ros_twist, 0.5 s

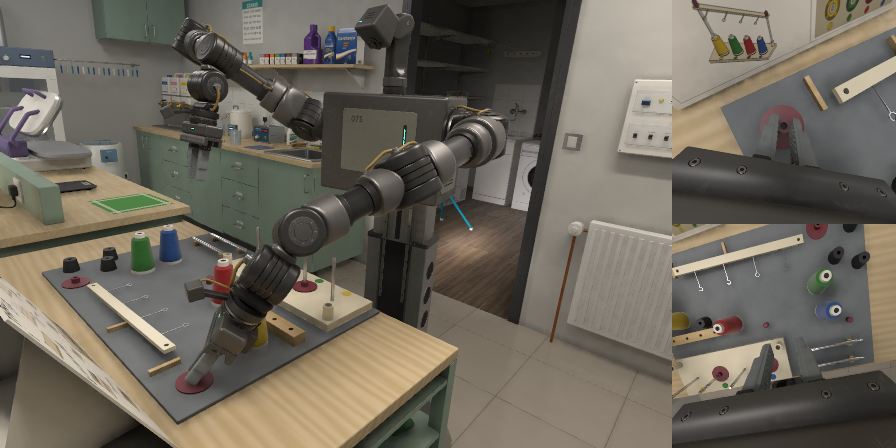R 474 -309 265, 20 -4 -98, -20 -98 0, 30. L 771 18 29, 36 -45 -82, -78 -63 0, 16. Base. Camera 1160 506 476, -82 -49 -30, -53 85 4

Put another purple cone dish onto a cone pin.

right_twist: {linear: {x: 0.000, y: 0.000, z: 0.000}, angular: {x: 0.00, y: 0.00, z: 0.00}}
right_gripper: {position: 0.029}
left_twist: {linear: {x: -0.047, y: 0.011, z: 0.147}, angular: {x: 0.00, y: 0.00, z: -0.04}}
left_gripper: {position: 0.000}
cmd_vel: {linear: {x: 0.000, y: 0.000}, angular: {z: 0.000}}
